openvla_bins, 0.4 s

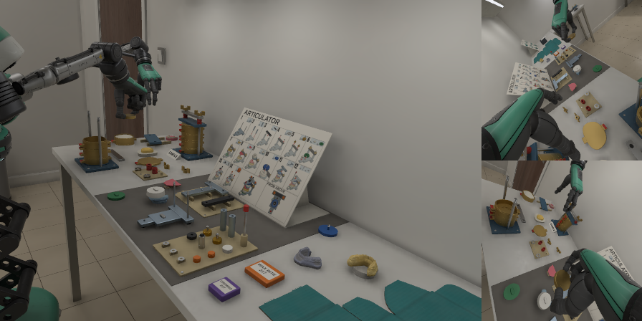R -337 -126 1147, -1 96 28, 30 -27 92, 21, tips 17 22 106, 17 71 107, 6 45 63, -10 42 56, -22 41 51. L -367 -237 1476, -7 95 30, -57 -29 77, 96, tips 15 12 123, 24 -105 125, 6 -105 126, -10 -40 66, -21 -39 59. Base. Camera 513, 6 -95 -31

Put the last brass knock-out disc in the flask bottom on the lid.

128 128 128 128 128 128 17 128 128 128 128 128 128 128 128 128 128 128 128 128 128 128 128 128 128 128 128 128 255 128 128 128 128 128 128 128 128 128 128 128 128 128 128 128 115 202 115
